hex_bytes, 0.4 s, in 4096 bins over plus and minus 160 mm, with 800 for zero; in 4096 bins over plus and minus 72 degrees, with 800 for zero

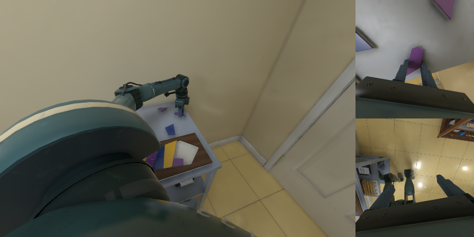R 393 206 -113, 0 100 0, 62 0 -78, 110. L 22 481 627, 0 100 0, 27 0 96, 32. Base. Head 52 40. Camera 502, 0 64 77, 100 0 0

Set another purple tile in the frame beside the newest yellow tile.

8008008008008008000008037FD7DD802805800CFF800800800800800
